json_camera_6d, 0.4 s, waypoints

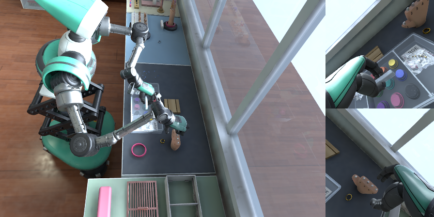R 55 104 1085, -14 61 78, 96 -11 26, 54, tips 15 12 124, 24 81 125, 7 81 125, -10 40 67, -21 39 60. L -92 -36 1304, -12 63 77, -99 -6 -11, 7, tips 16 -35 123, 23 -58 125, 6 -57 124, -10 -43 56, -22 -42 51. Base. Camera 1827, 14 -61 -78
{"right": {"position": [0.055, 0.104, 1.085], "rotation": [-0.250, -0.787, 0.565, 0.958, -0.114, 0.264], "gripper": 0.054, "thumb": [0.015, 0.012, 0.124], "index": [0.024, 0.081, 0.125], "middle": [0.007, 0.081, 0.125], "ring": [-0.010, 0.040, 0.067], "little": [-0.021, 0.039, 0.060]}, "left": {"position": [-0.092, -0.036, 1.304], "rotation": [0.022, 0.777, -0.629, -0.992, -0.060, -0.109], "gripper": 0.007, "thumb": [0.016, -0.035, 0.123], "index": [0.023, -0.058, 0.125], "middle": [0.006, -0.057, 0.124], "ring": [-0.010, -0.043, 0.056], "little": [-0.022, -0.042, 0.051]}, "base": [0.000, 0.000, 0.000]}

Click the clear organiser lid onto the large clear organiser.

{"right": {"position": [0.055, 0.104, 1.086], "rotation": [-0.250, -0.787, 0.565, 0.958, -0.114, 0.264], "gripper": 0.054, "thumb": [0.015, 0.012, 0.124], "index": [0.024, 0.081, 0.125], "middle": [0.007, 0.081, 0.125], "ring": [-0.010, 0.040, 0.066], "little": [-0.021, 0.039, 0.060]}, "left": {"position": [-0.092, -0.034, 1.306], "rotation": [0.022, 0.777, -0.629, -0.992, -0.060, -0.109], "gripper": 0.000, "thumb": [0.017, -0.050, 0.118], "index": [0.022, -0.050, 0.122], "middle": [0.006, -0.049, 0.121], "ring": [-0.010, -0.043, 0.056], "little": [-0.021, -0.041, 0.051]}, "base": [0.000, 0.000, 0.000]}
